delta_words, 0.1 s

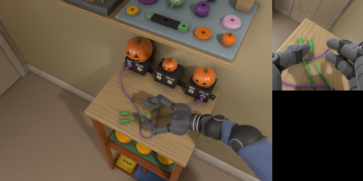R 23 774 440, -82 37 43, 28 -40 87, 30, tips 0 -27 176, 15 26 178, -15 26 178. Base. Camera 864, -2 82 57, 100 3 0

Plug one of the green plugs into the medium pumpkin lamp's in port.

R left 19 down 8 near 6 ccw 9 open 1t500499501i500500500m500500500 B500500500
